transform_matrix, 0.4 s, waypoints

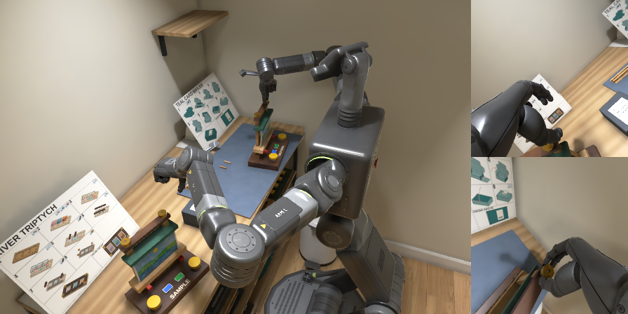R 449 -446 1120, 0 0 -100, 30 -95 0, 24, tips 16 27 124, 24 65 125, 6 67 125, -10 42 56, -22 42 51. L 458 286 1175, 26 -5 -97, -94 20 -26, 55, tips 15 -12 124, 23 -82 125, 7 -82 125, -10 -40 66, -22 -39 60. Base. Camera -129 891 1860, 40 -70 -59, -89 -45 -7
right matrix: 0.952 0.305 -0.005 0.449 0.305 -0.952 -0.004 -0.446 -0.005 0.002 -1.000 1.120; gripper: 0.024; thumb: 0.016 0.027 0.124; index: 0.024 0.065 0.125; middle: 0.006 0.067 0.125; ring: -0.010 0.042 0.056; little: -0.022 0.042 0.051
left matrix: -0.204 -0.945 0.257 0.458 -0.979 0.197 -0.052 0.286 -0.002 -0.262 -0.965 1.175; gripper: 0.055; thumb: 0.015 -0.012 0.124; index: 0.023 -0.082 0.125; middle: 0.007 -0.082 0.125; ring: -0.010 -0.040 0.066; little: -0.022 -0.039 0.060
base: 0.000 0.000 0.000

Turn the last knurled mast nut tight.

right matrix: 0.345 0.938 -0.007 0.447 0.938 -0.345 0.000 -0.447 -0.002 -0.007 -1.000 1.120; gripper: 0.034; thumb: 0.015 0.022 0.124; index: 0.024 0.070 0.125; middle: 0.006 0.071 0.125; ring: -0.010 0.041 0.060; little: -0.021 0.040 0.056
left matrix: -0.202 -0.947 0.249 0.456 -0.979 0.195 -0.051 0.285 0.000 -0.254 -0.967 1.177; middle: 0.007 -0.083 0.125; ring: -0.010 -0.040 0.065; little: -0.021 -0.039 0.060
